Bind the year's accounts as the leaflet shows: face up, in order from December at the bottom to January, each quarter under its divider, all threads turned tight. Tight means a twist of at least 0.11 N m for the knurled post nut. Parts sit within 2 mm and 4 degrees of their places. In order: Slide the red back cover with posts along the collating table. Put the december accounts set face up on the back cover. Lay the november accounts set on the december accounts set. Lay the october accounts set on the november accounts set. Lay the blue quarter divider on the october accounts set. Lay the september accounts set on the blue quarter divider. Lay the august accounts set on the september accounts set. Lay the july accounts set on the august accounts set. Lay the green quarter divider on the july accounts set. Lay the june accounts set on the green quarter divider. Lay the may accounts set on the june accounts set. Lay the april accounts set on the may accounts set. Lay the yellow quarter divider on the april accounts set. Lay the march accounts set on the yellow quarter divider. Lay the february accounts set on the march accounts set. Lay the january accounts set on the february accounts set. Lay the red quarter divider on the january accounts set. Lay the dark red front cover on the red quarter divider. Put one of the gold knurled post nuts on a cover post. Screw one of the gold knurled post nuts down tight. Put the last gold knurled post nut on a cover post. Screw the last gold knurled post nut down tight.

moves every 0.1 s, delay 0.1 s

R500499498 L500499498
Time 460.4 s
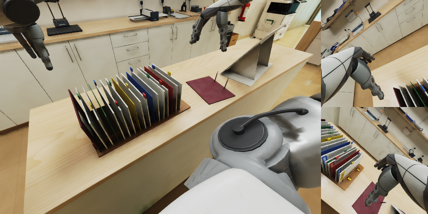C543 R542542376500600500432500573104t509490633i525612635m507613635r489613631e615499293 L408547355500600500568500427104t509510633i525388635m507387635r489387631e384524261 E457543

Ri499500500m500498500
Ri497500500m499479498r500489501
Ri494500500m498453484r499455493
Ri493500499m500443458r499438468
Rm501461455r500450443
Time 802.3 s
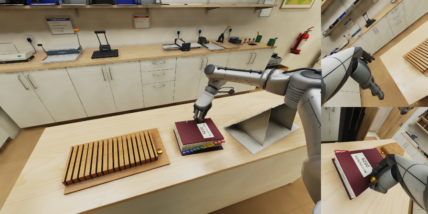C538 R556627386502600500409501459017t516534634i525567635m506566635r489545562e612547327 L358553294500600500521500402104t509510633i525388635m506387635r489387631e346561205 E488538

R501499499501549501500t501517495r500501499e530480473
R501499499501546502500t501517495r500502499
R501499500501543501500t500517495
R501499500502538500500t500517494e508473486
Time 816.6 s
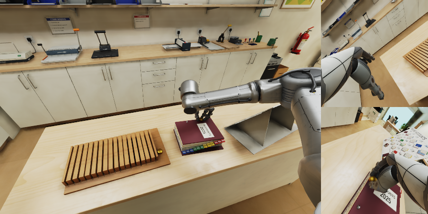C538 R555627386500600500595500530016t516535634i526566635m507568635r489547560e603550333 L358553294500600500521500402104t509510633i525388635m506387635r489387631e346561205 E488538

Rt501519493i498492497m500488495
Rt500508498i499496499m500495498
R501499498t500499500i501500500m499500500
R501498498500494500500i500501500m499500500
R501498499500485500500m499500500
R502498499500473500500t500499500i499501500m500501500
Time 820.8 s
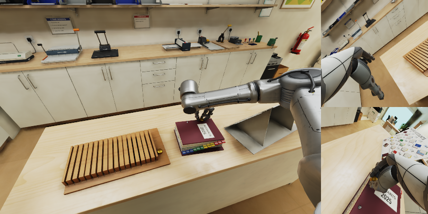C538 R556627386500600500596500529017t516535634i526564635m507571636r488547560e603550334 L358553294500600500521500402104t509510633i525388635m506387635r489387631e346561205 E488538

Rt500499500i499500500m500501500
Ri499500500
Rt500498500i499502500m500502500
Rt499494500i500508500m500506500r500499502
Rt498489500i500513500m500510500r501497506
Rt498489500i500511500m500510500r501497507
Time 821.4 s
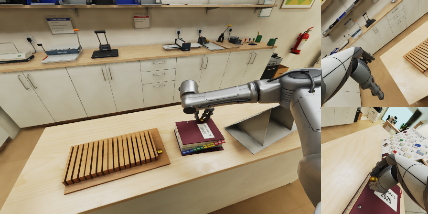C538 R556627386500600500596500529026t515531633i526571635m507575635r489546561e603550334 L358553294500600500521500402104t509510633i525388635m506387635r489387631e346561206 E488538

Rt499491501i500505501m500507500r500498507
Rr500499505
Rt500499500i500499500m500499500r500500504
Rt500501500m500496500r500500502
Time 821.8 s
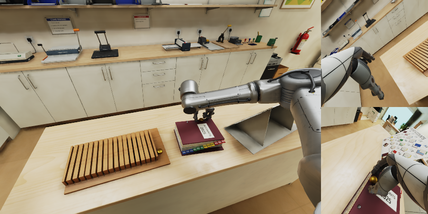C538 R556627386500600500596500529042t514522634i526578636m507583635r489543571e603550334 L358553294500600500521500402104t509510633i525388635m506387635r489387631e346561206 E488538

Rm500495500
Rt500502500i500498500m500500499
Rt501509498i499495499m500498499r500500498
Rt501516497i499493499m500495499r500500497
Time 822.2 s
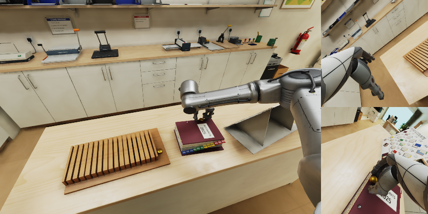C538 R556627386500600500596500529039t514523634i526577635m507580634r489543571e603550334 L358553295500600500521500402104t509510633i525388635m506387635r489387631e346561206 E488538

Rt501514497i499494499r500500497
R501494499t499492502i501505501m500500501r500500502
R501488499t498487502i501508501
R501483499t498488502
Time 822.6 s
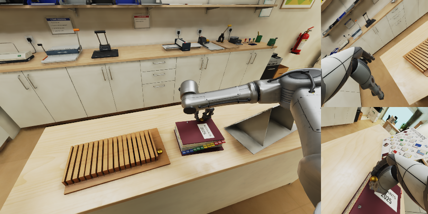C538 R556625386500600500596500529034t515527634i526577635m507577635r489543571e603549333 L358553294500600500521500402104t509510633i525388635m506387635r489387631e346561205 E488538

R501482499t499497500i500501500
R501487499
Rt500501500
hold
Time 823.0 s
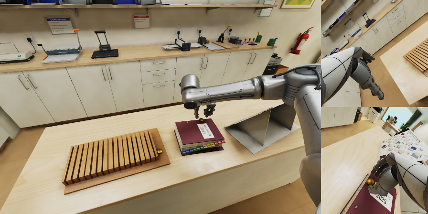C538 R556620386500600500596500529038t514523634i526578635m507577635r489543571e604547333 L358553294500600500521500402104t509510633i525388635m506387635r489387631e346561206 E488538

hold
hold
Re501513500
R500499499e503524499 Le500499502
Re503530498 Le500498502
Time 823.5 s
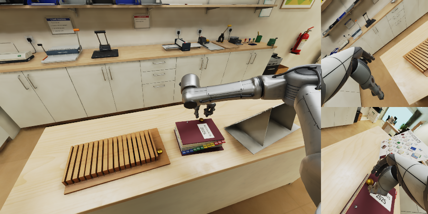C538 R556620386500600500596500529038t514523634i526578635m507577635r489543572e605551333 L358553294500600500521500402104t509510633i525388635m506387635r489387631e346561206 E488538

Re502528498
R502501499
hold
hold
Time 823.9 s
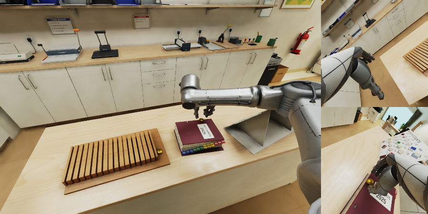C538 R556620386500600500596500529038t514523634i526578635m507577635r489543572e606559332 L358553294500600500521500402104t509510633i525388635m506387635r489387631e346561206 E488538

hold
R498495497
R493491493e497491502
R481491484500498500500e490479507
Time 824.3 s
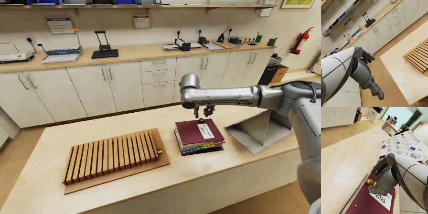C538 R554619385500600500596500529038t514523634i526578635m507577635r489543572e605557332 L358553294500600500521500402104t509510633i525388635m506387635r489387631e346561206 E488538

R471493476500495500500e485471509
R464496470500485500500e484466508
R461497468500474500500e486471506
R462499467499467500500e490486504
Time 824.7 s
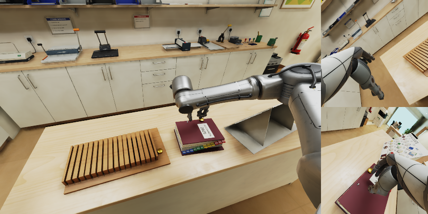C538 R538617372501600501584499554038t514523634i526578635m507577635r489543572e599544335 L358553294500600500521500402104t509510633i525388635m506387635r489387631e346561206 E488538

R464500469499464501500e496497502
R465500470499462501500e498501501
R465500470499462501500e498503501
R464500469499462501500e497502502
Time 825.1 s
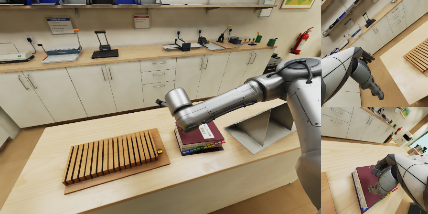C538 R523617360501600500545500589038t514523634i526578635m507577635r489543572e597544336 L358553295500600500521500402104t509510633i525388635m506387635r489387631e346561206 E488538

R463500469499462501500e496506502
R464503470500462501500e497512502
R466509471500464501500e497516503
R474519478500473501500e495520504
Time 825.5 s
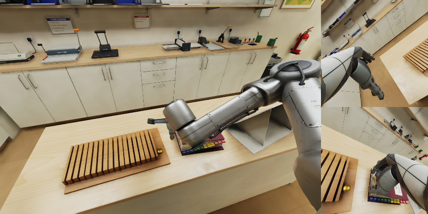C538 R509619350501600500500500600038t514523634i526578635m507577635r489543572e595547338 L358553295500600500521500402104t509510633i525388635m506387635r489387631e346561206 E488538

R483530485500483501500
R492529492500492501500
R498520497
R501510499
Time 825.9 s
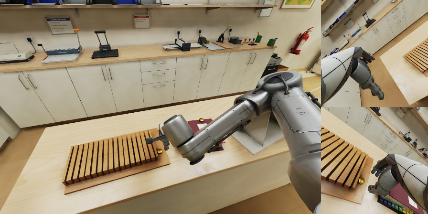C538 R505629346501600500485500599038t514523634i526578635m507577635r489543572e593557339 L358553295500600500521500402104t509510633i525388635m506387635r489387631e346561206 E488538

hold
R501500499
hold
hold
R497504498t500502500i500499500
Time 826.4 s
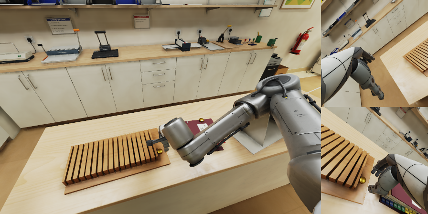C538 R504630346500600500485500599038t514523634i526578635m507577635r489543572e593558339 L358553295500600500521500402104t509510633i525388635m506387635r489387631e346561206 E488538

R492508496t500506499i500497499m500497499r500500499
R490511496t500501500i500499500m500499500r500500499
R490512498r501500500
R493514498r500500501
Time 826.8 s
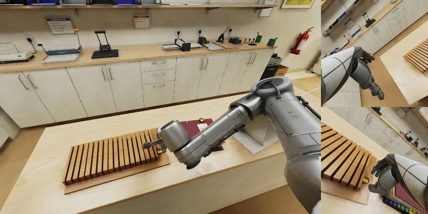C538 R501635345500600500485500599034t515526634i526577635m507576635r489543571e588562340 L358553295500600500521500402104t509510633i525388635m506387635r489387631e346561206 E488538

R496515498
R500514499e497509500
R501511499e498503501
R501507499e499504500
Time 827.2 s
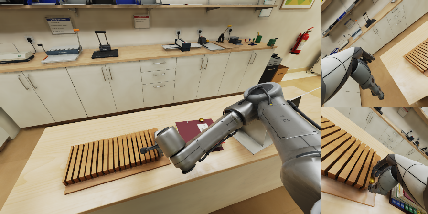C538 R499640344500600500485500599035t514525634i526577635m507576635r489543572e586566340 L358553295500600500521500402104t509510633i525388635m506387635r489387631e346561206 E488538

R501504499
R501502500
hold
R501502499
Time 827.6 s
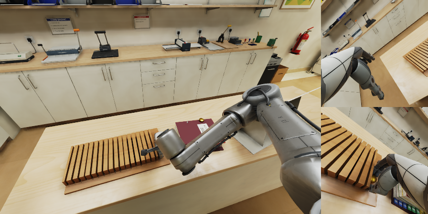C538 R499641345500600500485500599035t514525634i526577635m507576635r489543572e586567340 L358553295500600500521500402104t509510633i525388635m506387635r489387631e346561206 E488538

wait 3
Rt500501500i500498500m500499500
Rt501505500i500495500m500495500
Rt501508500i500492500m500492500
Rt502512500i500489500m500490500
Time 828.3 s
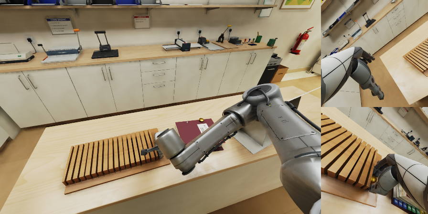C538 R499641345500600500485500599032t514525634i526574635m507573635r489543572e586567340 L358553295500600500521500402104t509510633i525388635m506387635r489387631e346561206 E488538

R501502500500500500500t501508498i499497499m500498499r500500499
Rt502517496i499494498m500494498r500500497
Rt502522493i499491497m499491496
Rt501519495r500500497
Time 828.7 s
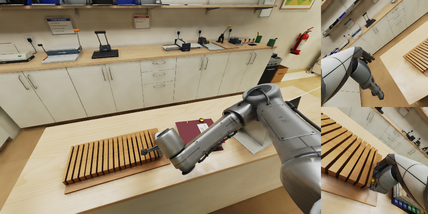C538 R499641345500600500484500599018t516533634i526567635m507567634r489543569e586567340 L358553295500600500521500402104t509510633i525388635m506387635r489387631e346561206 E488538

Rt501518495r500500497
R502496499t501518495r500500497
R502489499t501518495r500500497
R501475500500498500500t501517495i498491497r500501497
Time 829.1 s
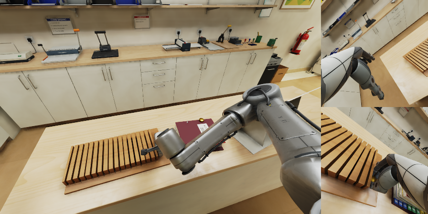C538 R499640344500600500485500599017t516533634i526566635m506566634r489543566e587566340 L358553295500600500521500402104t509510633i525388635m506387635r489387631e346561206 E488538

R500464500500494500500t501517495r500501497e506470501
R501460500500481500500t500517495r500501497e519461496
R502462500500468500500t500517495e534458488
R506468503500459500500t500517495r500501498e542460480
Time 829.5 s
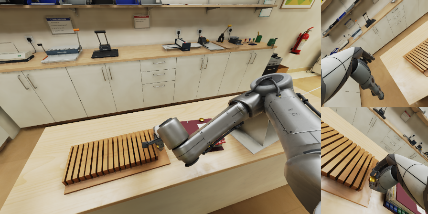C538 R499626345501600500467500594017t516533634i526566635m506566634r489545562e595551338 L358553294500600500521500402104t509510633i525388635m506387635r489387631e346561206 E488538

R509476506500456501500t500517494e541464476
R512483510499456501500t500517494r500502499
R513487512499457501500t500517495
R513491513499461501500t500517495
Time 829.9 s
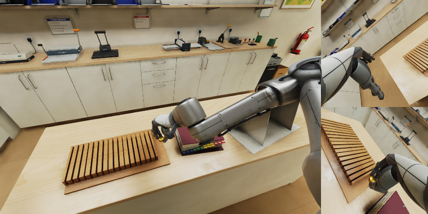C538 R503618348502600500414501551017t516533634i526566635m506566634r489547560e607536329 L358553295500600500521500402104t509510633i525388635m506387635r489387631e346561206 E488538

R512495512499467501500t500517495
R511497510499471501500t500517495
R510498510500476501500t499517495
R509498510501481500500t499517495e477471502
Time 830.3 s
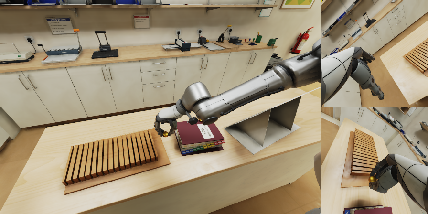C538 R507616352500600499401500514017t516533634i526566635m506566634r489547560e601517327 L358553295500600500521500402104t509510633i525388635m506387635r489387631e346561206 E488538

R508499508501483500500t499517495e497504503
R508499504500482500500t499517495
R509500505499481499500t499517495
R512500509499473499500t499517494
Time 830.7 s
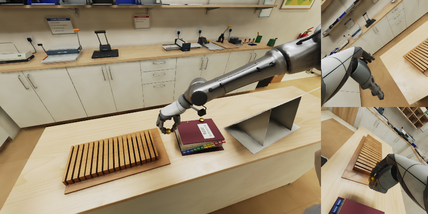C538 R510616355500600501401500488017t516533634i526566635m506566634r489547560e603522328 L358553295500600500521500402104t509510633i525388635m506387635r489387631e346561206 E488538

R514500512499463499500t499517494e495535514
R515500514499457500500t499517495e483530518
R515499515499455500500t498517495
R516500515499455499500t498517495
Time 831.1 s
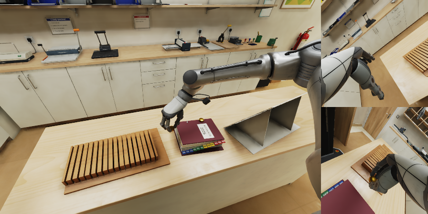C538 R515616361499600501420500440017t516533634i526566635m506566634r489547560e599535334 L358553294500600500521500402104t509510633i525388635m506387635r489387631e346561206 E488538

R517500515499455499500t498517495e465517519
R517501515500455499500t498517495e464513517
R517500515500455499500t498517495e464510515
R517500515500456498500t498517494e464505513
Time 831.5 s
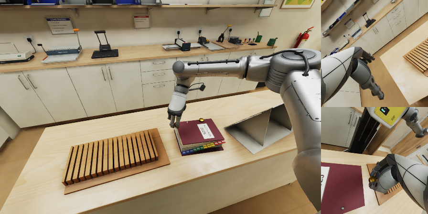C538 R521616367498600500472500404017t516533634i526566635m506566634r489547560e587540340 L358553294500600500521500402104t509510633i525388635m506387635r489387631e346561206 E488538

R517500516500456498500t498517494m501492497e467502510
R519500517501456498500t498517494e473502508
R521501519501457498500t497517495e481504505
R524505521501464498500t497517495e488508504
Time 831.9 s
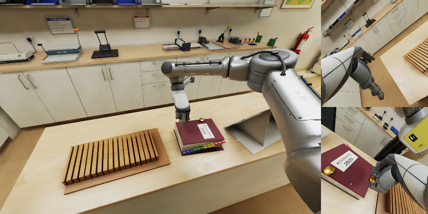C538 R529616374499600500534500406017t516533634i526566635m507567635r489547560e578540343 L358553294500600500521500402104t509510633i525388635m506387635r489387631e346561206 E488538

R525511522500475499500t497517495e493511503
R519515516500486499500t497517494
R510514508t497517494
R503510501t497517494
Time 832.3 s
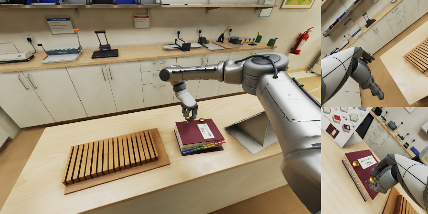C538 R536621382499600499561500421017t516533634i526566635m507567635r489547560e576545343 L358553294500600500521500402104t509510633i525388635m506387635r489387631e346561206 E488538

R501504499t497517495
R501501499t497517495
R502500499t497517495
Rt497517494
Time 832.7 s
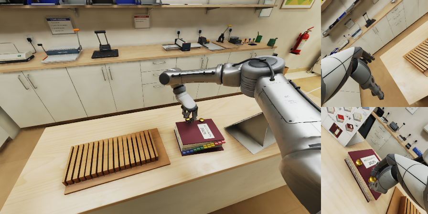C538 R536623382500600500561500421017t516533634i526566635m507566635r489547560e576545344 L358553294500600500521500402104t509510633i525388635m506387635r489387631e346562206 E488538

Rt497517494
Rt497517494
R501501499t497517495
R501502499t497517495
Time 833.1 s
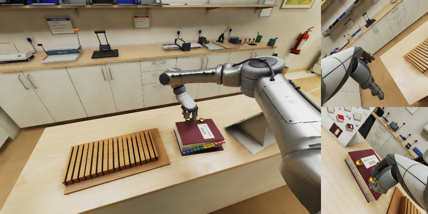C538 R537623382500600500561500421017t516533633i526566635m507567635r489547560e576546344 L358553294500600500521500402104t509510633i525388635m506387635r489387631e346561206 E488538

R501504499t497517495
R501505500t497517495
R501505500t497517495
R501504500t497517494
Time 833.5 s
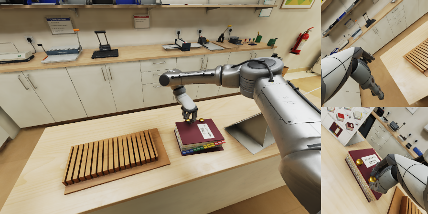C538 R536625382500600500561500421017t516533634i526566635m507566635r489547560e576547344 L358553294500600500521500402104t509510633i525388635m506387635r489387631e346561206 E488538

R501502499t497517494
R501502498t497517495
R502502498t496517495
R503502499t496517495
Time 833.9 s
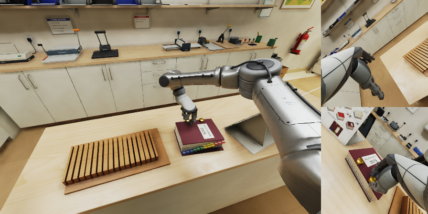C538 R536626383500600500561500421017t516533633i526566635m507566634r489547560e576547344 L358553294500600500521500402104t509510633i525388635m506387635r489387631e346561206 E488538

R502503499t496517495
R502504499t496517495
Rt496518495i498493498
Rt496518495
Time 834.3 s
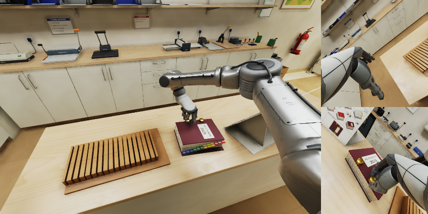C538 R537626383500600500561500421017t516533634i526565634m507566634r489547560e576548344 L358553294500600500521500402104t509510633i525388635m506387635r489387631e346561206 E488538

R501504499t496518495
Rt496518494
Rt496518494
Rt496517494
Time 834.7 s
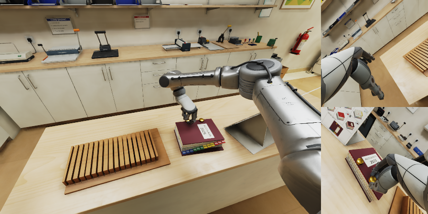C538 R536626383500600500561500421017t516533634i525566635m507566634r489547560e576548344 L358553295500600500521500402104t509510633i525388635m506387635r489387631e346561206 E488538

Rt496517494
R502500499t496517495
R502497499t496517495
R501494499t496517495
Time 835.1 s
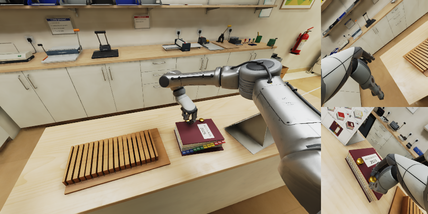C538 R537625383500600500561500421017t516533634i525566635m507566634r489547560e576547344 L358553294500600500521500402104t509510633i525388635m506387635r489387631e346561206 E488538

R501492499t496517495i499492497
R501493499t496517495
R501495499t496517495
Rt496517495
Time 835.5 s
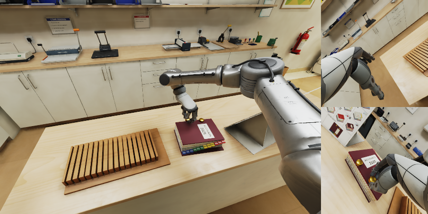C538 R537623382500600500561500421017t516533634i526566634m507566635r489547560e576546344 L358553294500600500521500402104t509510633i525388635m506387635r489387631e346561206 E488538

Rt496517495
Rt496517495
Rt495517495
Rt495517495
R501500499t495517495
R501502499t495517495
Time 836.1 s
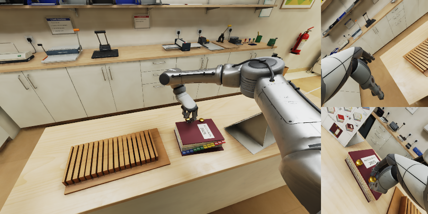C538 R536623383500600500561500421017t516533634i526565634m507566635r489547560e576546344 L358553294500600500521500402104t509510633i525388635m506387635r489387631e346561206 E488538

R501504499t495517495
R501505499t495517495
R501505499t495517495
R500504499t495517495
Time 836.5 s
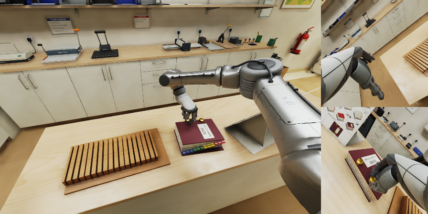C538 R536625382500600500561500421017t516533634i526565634m507566635r489547560e576547344 L358553294500600500521500402104t509510633i525388635m506387635r489387631e346561206 E488538

R501502498t495517495
Rt495517494i498493498
R502501498t495517494
R503501498t495517494
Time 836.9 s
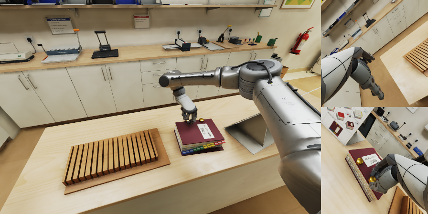C538 R536626382500600500561500421017t516533634i526566635m507566634r489547560e576548344 L358553294500600500521500402104t509510633i525388635m506387635r489387631e346561206 E488538

Rt495517495
R503501499t495517495
R503502500t495517495
R502502501t495517495i499493498e494499501
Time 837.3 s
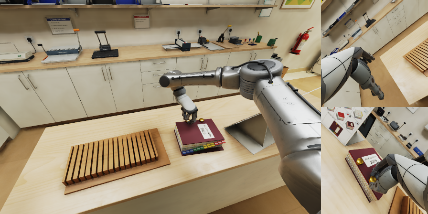C538 R537626383500600500561500421017t516533634i525566635m507566634r489547560e576548344 L358553294500600500521500402104t509510633i525388635m506387635r489387631e346561206 E488538

Rt495517495e494501502
R500502500t495517495m499492497
R501503500t495517495
R502504499t495517495
